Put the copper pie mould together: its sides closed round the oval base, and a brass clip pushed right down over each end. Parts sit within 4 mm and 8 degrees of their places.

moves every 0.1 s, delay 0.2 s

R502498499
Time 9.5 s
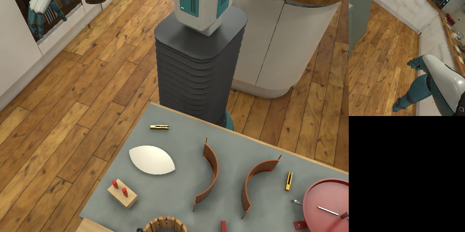C554 R385667471500600500442500419096t515488623i521606624m504606625r487607622l472604602e410676546

hold
Ri501500500r500489501l500498501
R501498500i502500500m501500500r500458494l502476507
Ri502500500m502500500r502437467l506446496
Rm502500500r503449447l507439468
Rr502477457l505461455
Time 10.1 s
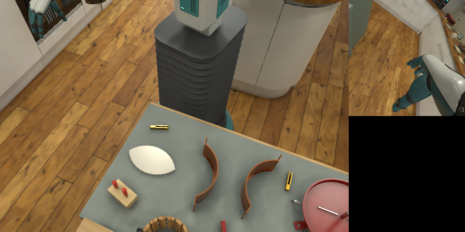C554 R385667471500600500442500419096t515488623i523605624m505606625r488562613l474577609e410676546

Rl501489465
Rr500500496l500500486
Rr500500498l501500496
R502494499r500500498l501500498
R502487500r500500498l501500498e501491500
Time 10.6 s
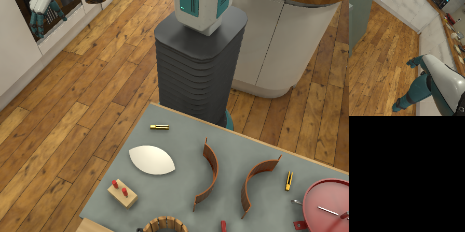C554 R385667471500600500442500419096t515488623i523606624m506606625r490539570l479538563e410676546

R502478500r500500498e503484498
R502470500499500501500r500500498l500500499e504479495
R502470499l500501499e503482489
R501474499r500501499e503484490
R501479499501500500500r500501499l500501499e504484494
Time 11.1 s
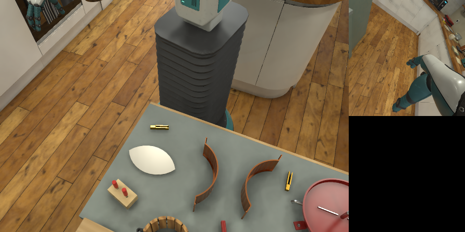C554 R385657472500600499442499419096t515488623i523606624m506606625r490539567l479538560e411670542

R501480499e505482497
R501481499e505481501
R502488499e504486504
hold
R501500499
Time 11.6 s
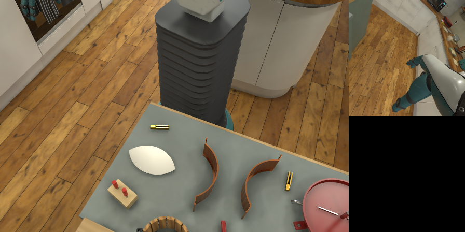C554 R385648471500600500442500419096t515488623i523606624m506606625r490540566l479539559e413663539

hold
hold
hold
R502497500
B500505503
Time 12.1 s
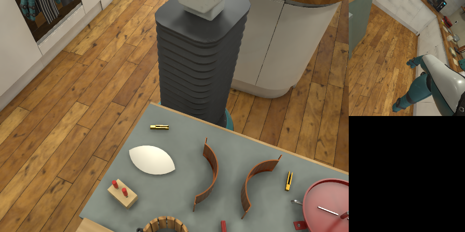C554 R385648471500600500442500419096t515488623i523606624m506606625r490540566l479539559e414662539

B499515509
B499525516
B499535522
B498544527
B497552532
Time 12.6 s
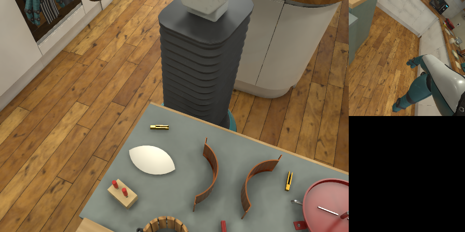C554 R394648460500600500445500416096t515488623i523606624m506606625r490540566l479539559e421662527

B496558536
B496563538
B496567541
B495568542
B495567542
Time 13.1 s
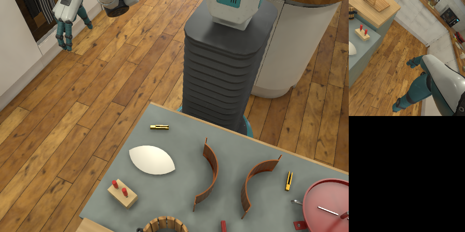C554 R426648430500600500456500410096t515488623i523606624m506606625r490540566l479539559e441662504

B496565541
B496563539
B496557535
B497550531
B498543527
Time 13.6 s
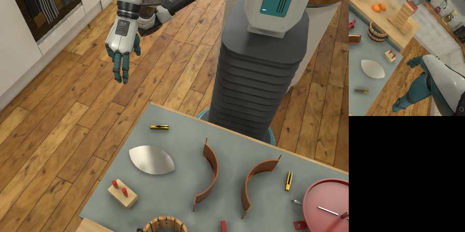C554 R474648396500600500471500404096t515488623i523606624m506606625r490540566l479539559e479662470

B499533520
B499523514
B499513508
hold
hold
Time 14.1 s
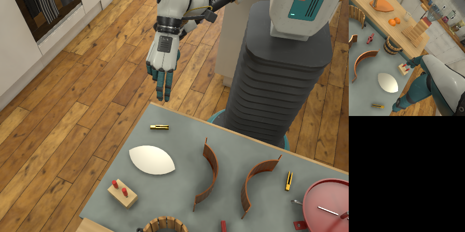C554 R496648384500600500478500403096t515488623i523606624m506606625r490540566l479539559e496661458

hold
hold
hold
hold
hold
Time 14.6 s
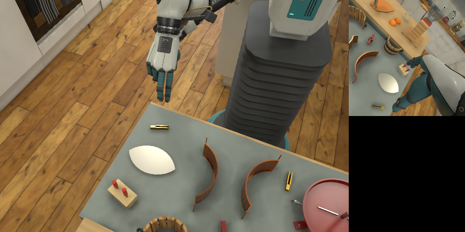C554 R495648384500600500478500403096t515488623i523606624m506606625r490540566l479539559e496662458

hold
hold
hold
hold
R509504494501492498500t500510501i500486501m500489500
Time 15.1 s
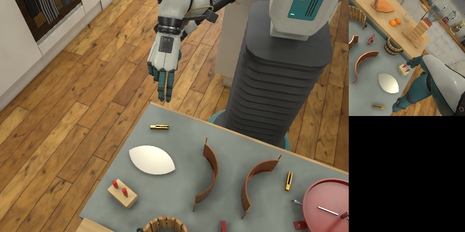C554 R495648384500600500478500403096t515488623i523606624m506606625r490540566l479539559e496662458

R518511487502484496500t500512501i500485501m500488500
R531521480501475497500t500513501i501487500m500488500
R542529477499470500500t500512500i501489500m500488500
R550534475497469501500t500513500i500488500m500488500
R551535474496471501500t500512500i500488500m500488500
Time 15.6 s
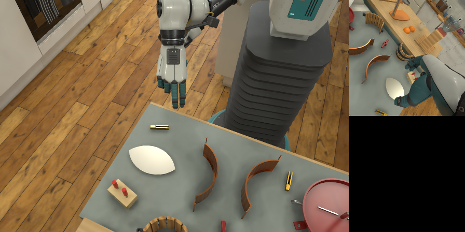C554 R506657377503600502509501400072t515503624i524588625m506591625r490540566l479539559e504669450

R551537474496473500500t500511500i500488500m500488500
R550538474496476499500t500510500i500489500m500488500
R549538474497478499500t500509500i500495500m500488500
R550539474497480499500t500509500i500496500m500495500
R550539475498481500500t500503500m500496500
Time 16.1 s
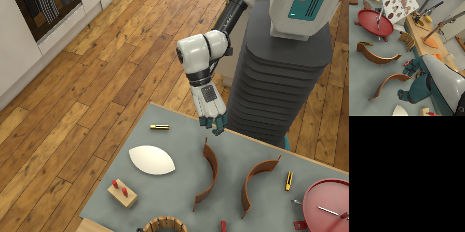C554 R531676363504600497552495415036t515520624i524570625m506572626r490540566l479539559e531685437

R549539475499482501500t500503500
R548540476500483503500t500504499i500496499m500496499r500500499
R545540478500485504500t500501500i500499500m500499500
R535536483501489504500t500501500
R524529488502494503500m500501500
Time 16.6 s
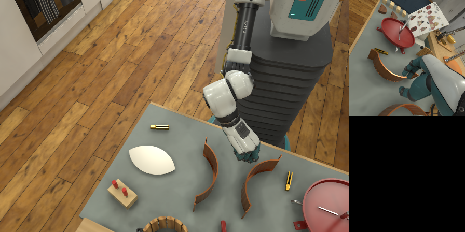C554 R555697351503600498575496434025t515526624i524566625m506566625r490540566l479539559e560687429

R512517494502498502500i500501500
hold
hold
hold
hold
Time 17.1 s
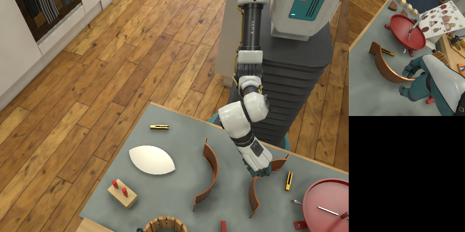C554 R561706347500600500579500439027t515526624i524568625m506567625r490540566l479539559e566686427

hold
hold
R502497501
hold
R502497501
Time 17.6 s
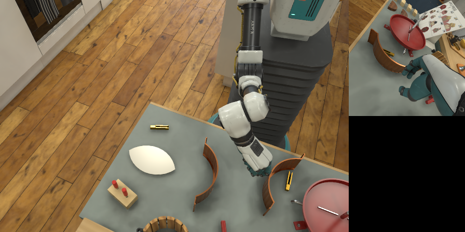C554 R561706347500600500579500438027t515526624i524568625m506567625r490540566l479539559e566686427

hold
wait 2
R514500501500501500500
R527501502
R528501503500501500500
R515499502
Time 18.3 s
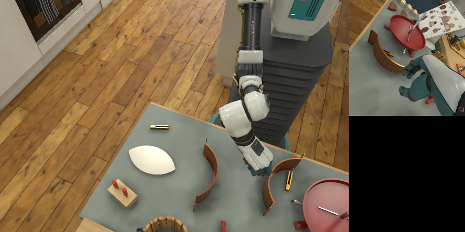C554 R564706347500600500578500438027t515526624i524568625m506567625r490540566l479539559e571687428

hold
hold
hold
hold
R486494498499499500500t500503500i500498500m500499500
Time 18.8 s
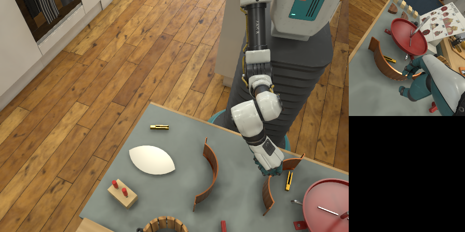C554 R570706348500600500578500437027t515526624i524568625m506567625r490540566l479539559e575687428

R469490495499497500500t501509498i499496499m500496499r500500499l500500499
R450489491499493501500t500504500i500498500m500498500r500501500l501500500
R441489489499489501500t500499500r500500501
R437491489499488500500m500501501r500500501l500500501
R442495491500488499500
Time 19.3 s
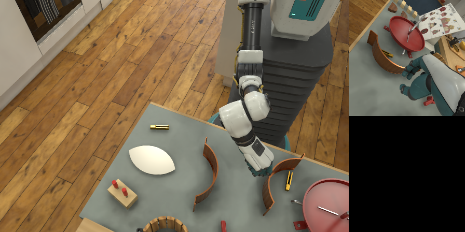C554 R555703345499600499582500443018t516532624i524565625m506565625r490540565l479539559e557683424

R457504494501490500500
R472510497501493500500
R487509499500496500500
hold
R501499501
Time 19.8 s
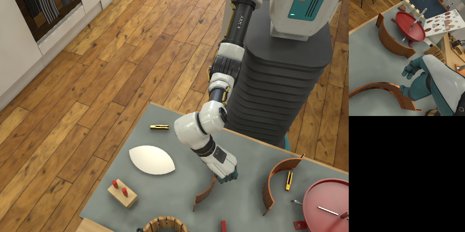C554 R532705341500600500591500458022t515528624i524566625m506566625r490540566l478539560e541672418

hold
hold
R502510500500500501500
R502521500t500504500i500495500m500495500
R503526501
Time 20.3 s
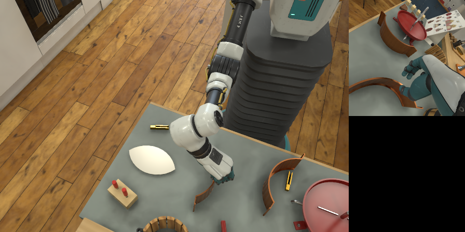C554 R531706341500600500591500458022t515528624i524566625m506566625r490540566l478539560e541672419

R501523501t500504500i500495500m500494500
R501519501t500503500i500495500m500494500
R501514501t500503500i500495500m500494500
R501507500t500503501i500494500m500494500
R501502501t500503501i500494500m500494500
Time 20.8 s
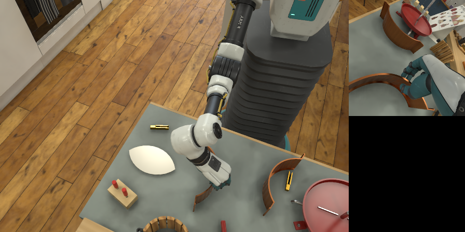C554 R532718341500600500591500458010t515533624i524559626m506558626r490540566l478539560e542673419

Rt500504500i500494500
Rt500506499m500500499
R501498501t500507499
Rt500508497i498495498m500495497r500500499l500500499
Rt501515494i497491496m499490496r500500497l501500497
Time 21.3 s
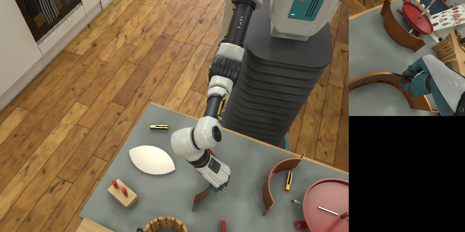C554 R532720341500600500591500458000t515537625i524552626m506553626r490540566l478539560e542674420

Rt502521491i496488495m499487495
Rm499490495r500500497l501501497
R501496501r500500497l501500498
R501485501r500500497l500500498
R498474502500502500500r500500497l500500498
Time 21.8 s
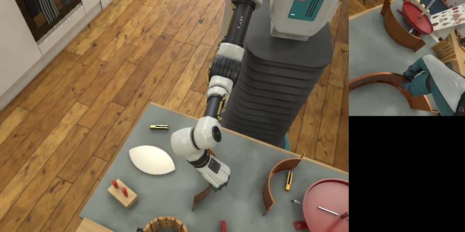C554 R532720341500600500591500458000t515539624i523550625m506551625r490540563l479540556e542674420

R488471503500509500500
R477477504500518500500m500492496r500501497l500501498
R465483504500527500500
R458486504500532500500
R455489505501535500500r500501498l500501498
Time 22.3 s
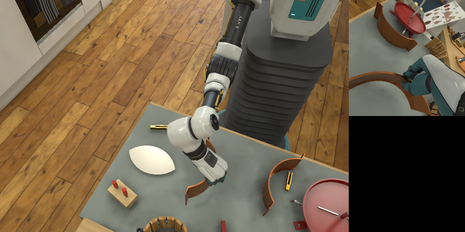C554 R527710342500600500585500448000t515538624i522551626m505550624r490540559l479540554e538675422

R455491505501535501500
R455494505500535501500
R454495506500536501500r499502499
R453496507500536500500
R454497508499535500500
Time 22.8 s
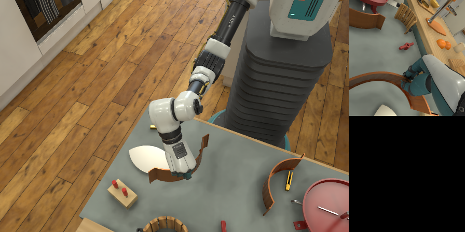C554 R502706344500600501536501407000t515538624i522551626m506550625r490541556l478542551e527679433

R454500509499536501500
R454501510499536501500
R456504511499535501500
R458506512500534501500
R467511511500529501500
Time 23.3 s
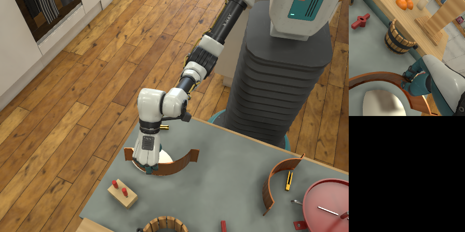C554 R478706348500600499474500403000t515538624i522551626m506550625r490543556l478542551e522679438

R478512508500521501500
R490509504501511500500
R498502502501504500500
hold
R502498501500500501500
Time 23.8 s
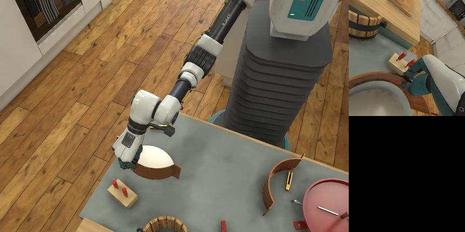C554 R465712352500600500441500419000t515538624i522551626m506550625r490543556l478542551e522679437

hold
hold
R503503502500496500500
R503509502500493500500
R503514502
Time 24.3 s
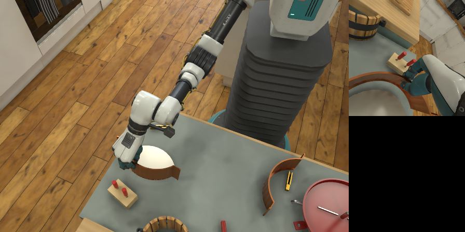C554 R465712352499600500441499419000t515538624i522551626m506550625r490543556l478542551e523679438

R502514501500498500500
R503511502
R503507504
R504503507
R504500509
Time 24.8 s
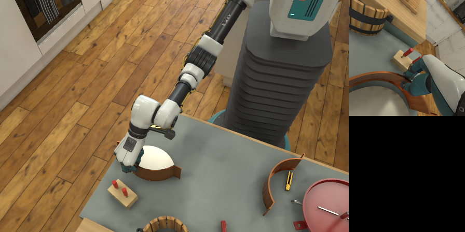C554 R465719352499600500446500416000t515538624i522551626m506550625r490543556l478542551e523680439

R505499510
R505499509
hold
hold
Rt501521491i499490495m499491495
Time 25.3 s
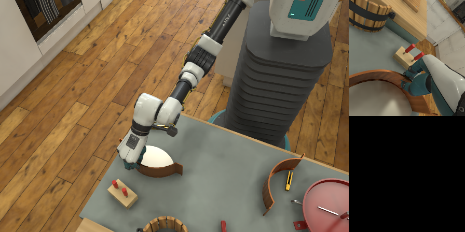C554 R467720356499600500446499416000t515539624i523551626m506550625r490543556l478542551e523684444

hold
hold
Rt500511497i498495499m500495498
Rt500499500i498500500m501500500
Rt500498500i499502500m500502500
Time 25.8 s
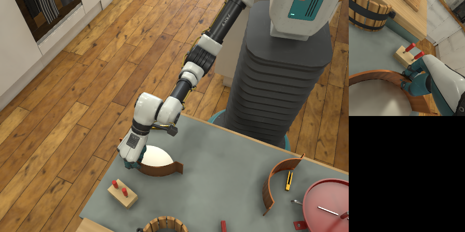C554 R467720356499600500446500416000t515539624i525551625m505550625r490543556l478542551e523683444

Rt500496500i500506501m500504500
Rt500494500i500511500m500509500r500499502l500499501
Rt500494499i500512499r501497503l500499503
Rt500498500i500509499r500499505
R501497501t500501500i500502499r500499504l501499505
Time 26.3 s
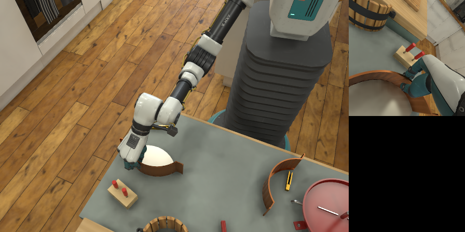C554 R467720356499600500446500416006t515534625i524555627m506555625r490543556l478541551e523684444

R501490501t500497500i500504500m500506500
R501476501r500501504l500500503
R505466499500498500500r500501503l500500502
R512466496500495500500r500500502
R525474492500489500500r500500501
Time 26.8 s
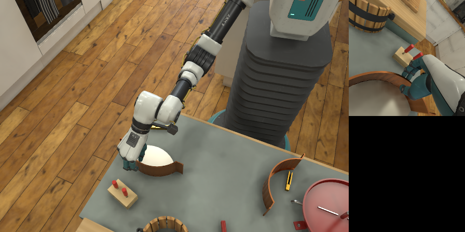C554 R467717356499600500446500416020t515529624i523564625m506564625r490541562l478540557e522683444

R540483486501483500500r500499501l501500501
R552491482501478500500
R562496478501474499500r500499501l500499501
R565500478501472499500l500499501
R565502478500472500500r500500501
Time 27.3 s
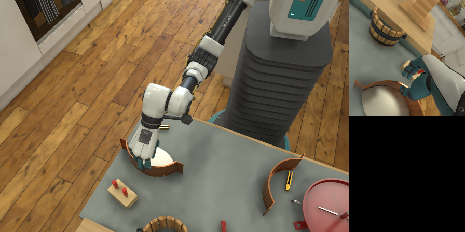C554 R485706350499600501470500405023t515528624i523566625m506566625r490541565l479540559e529684438

R558503481499475500500
R547502484499480499500
R530501490499487499500
R514500496
R504499500500498500500
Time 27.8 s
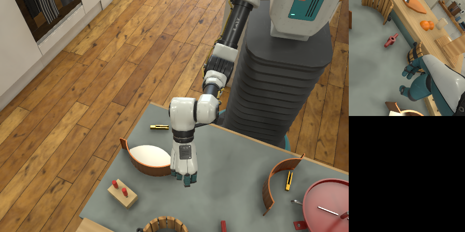C554 R511707340499600500509500400023t515528624i523566625m506566625r490540566l479539560e540684431

hold
hold
B499500501
B491501510
B476501525
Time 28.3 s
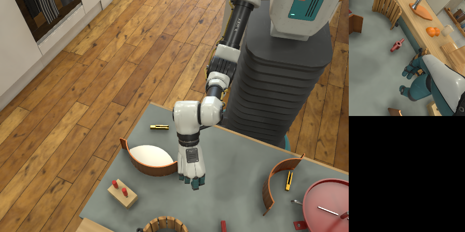C554 R514708339499600500515500401023t515528624i523566625m506566625r490540566l479539560e541684430

B461501540
B453501547
B452502548
B460502540
B474501526
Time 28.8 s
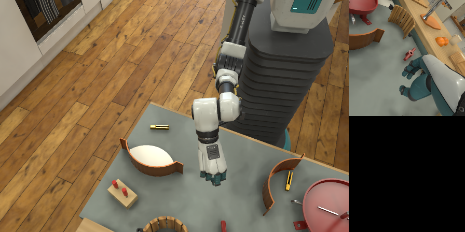C554 R536707346499600500527500404023t515528624i523566625m506566625r490540566l479539560e553685441

hold
hold
hold
hold
hold
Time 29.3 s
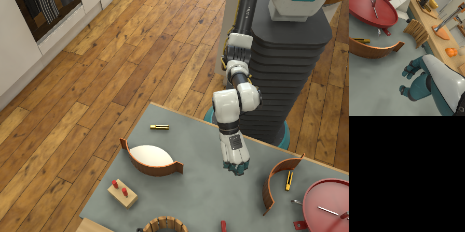C554 R546708349500600500533500406023t515528624i523566625m506566625r490540566l479539560e556684443

hold
hold
hold
hold
hold
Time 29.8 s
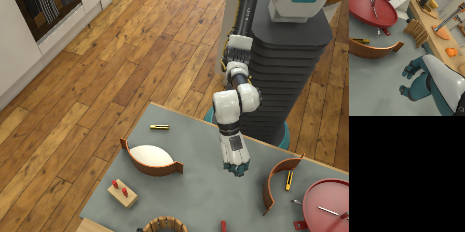C554 R547707349499600500533500406023t515528624i523566625m506566625r490540566l479539560e556684444

hold
R514494501500494500500
R528490501500487500500
R545486500500480500500
R554486500500476500500
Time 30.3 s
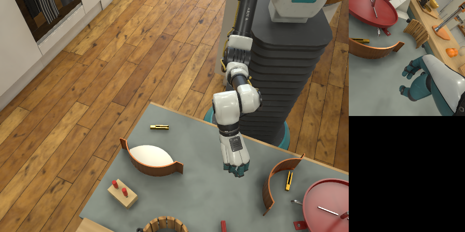C554 R550707349500600500538500407023t515528624i523566625m506566625r490540566l479539560e558683442

R556489500500474500500
R552494500500476500500
R540503501500482500500
R528510501500488500500
R514508501500494499500
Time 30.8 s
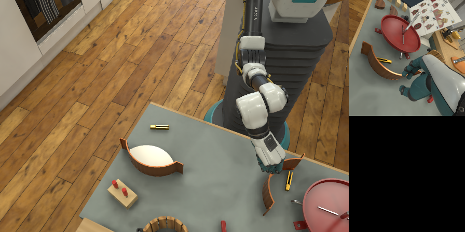C554 R575703348499600500571500430023t515528624i523566625m506566625r490540566l479539560e571679437

R506503501
R501499501500500500500
hold
hold
R501509501
